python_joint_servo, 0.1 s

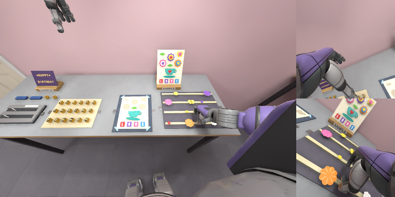R joints -8 82 -29 122 9 -44 84, 304 -358 50, -1 0 -100, 98 -19 -1, 16, tips 17 25 106, 17 69 108, 6 43 74, -10 40 66. L joints 99 34 -49 85 58 -103 36, 552 182 492, 0 0 -100, -100 0 0, 96, tips 15 12 123, 21 -106 124, 4 -106 125, -13 -107 122. Torso joints 533. Base. Head -11 52. Camera 86 -15 596, 61 -12 -78, -20 -98 0
right.servo_j([-0.146, 1.424, -0.509, 2.130, 0.163, -0.764, 1.465])
right.gripper.move(0.016)
right.move_thumb(0.017, 0.025, 0.106)
right.move_index(0.017, 0.069, 0.108)
right.move_middle(0.006, 0.043, 0.074)
right.move_ring(-0.010, 0.040, 0.066)
left.servo_j([1.734, 0.585, -0.861, 1.477, 1.008, -1.794, 0.636])
left.gripper.move(0.096)
left.move_thumb(0.015, 0.012, 0.123)
left.move_index(0.021, -0.106, 0.124)
left.move_middle(0.004, -0.106, 0.125)
left.move_ring(-0.013, -0.107, 0.122)
torso.move(0.533)
base.move(0.000, 0.000, 0.000)
head.move(-0.198, 0.899)

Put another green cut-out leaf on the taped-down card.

right.servo_j([-0.278, 1.535, -0.501, 2.070, -0.002, -0.628, 1.694])
right.move_ring(-0.010, 0.041, 0.065)
